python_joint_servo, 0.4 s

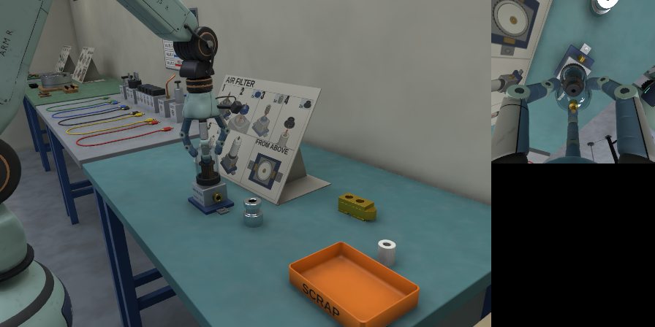R joints -13 12 108 -3 50 -168, 417 97 136, 0 0 -100, -100 -4 0, 48, tips 0 -31 146, 28 16 146, -29 16 146. Torso joints 205. Base. Camera 19 -712 439, 50 79 -35, 83 -55 -6
arm.servo_j([-0.228, 0.208, 1.890, -0.054, 0.867, -2.924])
arm.gripper.move(0.048)
arm.move_thumb(0.000, -0.031, 0.146)
arm.move_index(0.028, 0.016, 0.146)
arm.move_middle(-0.029, 0.016, 0.146)
torso.move(0.205)
base.move(0.000, 0.000, 0.000)

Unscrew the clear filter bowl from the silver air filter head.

arm.servo_j([-0.225, 0.206, 1.888, -0.044, 0.872, -2.768])
arm.gripper.move(0.055)
arm.move_thumb(0.000, -0.036, 0.146)
arm.move_index(0.032, 0.018, 0.146)
arm.move_middle(-0.033, 0.019, 0.146)
